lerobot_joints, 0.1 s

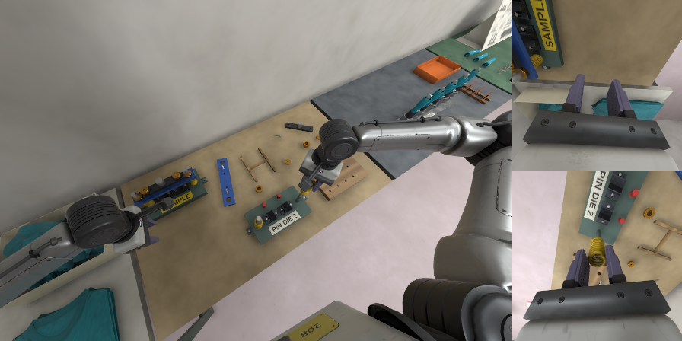R joints 90 70 -99 134 95 -77 -64, 342 -266 215, -13 18 -97, 80 59 0, 29. L joints 76 55 -85 128 80 -90 -17, 400 221 196, 0 0 -100, -100 0 0, 38. Torso joints 370. Base. Head -24 62. Camera 218 -26 700, 42 -19 -89, -41 -91 0
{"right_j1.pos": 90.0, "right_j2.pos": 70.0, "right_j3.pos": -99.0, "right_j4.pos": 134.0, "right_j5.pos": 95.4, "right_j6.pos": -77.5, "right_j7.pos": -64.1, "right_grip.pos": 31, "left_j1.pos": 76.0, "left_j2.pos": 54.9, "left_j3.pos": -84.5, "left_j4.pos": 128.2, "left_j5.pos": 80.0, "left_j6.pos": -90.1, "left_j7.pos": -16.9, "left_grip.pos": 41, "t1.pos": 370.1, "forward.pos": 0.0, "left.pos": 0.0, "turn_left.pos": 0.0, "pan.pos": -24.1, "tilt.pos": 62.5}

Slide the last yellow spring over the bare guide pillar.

{"right_j1.pos": 89.3, "right_j2.pos": 70.0, "right_j3.pos": -99.3, "right_j4.pos": 134.2, "right_j5.pos": 94.6, "right_j6.pos": -77.0, "right_j7.pos": -63.9, "right_grip.pos": 0, "left_j1.pos": 76.0, "left_j2.pos": 55.0, "left_j3.pos": -84.5, "left_j4.pos": 128.2, "left_j5.pos": 80.0, "left_j6.pos": -90.1, "left_j7.pos": -16.9, "left_grip.pos": 41, "t1.pos": 370.0, "forward.pos": 0.0, "left.pos": -0.1, "turn_left.pos": 0.0, "pan.pos": -24.1, "tilt.pos": 62.5}
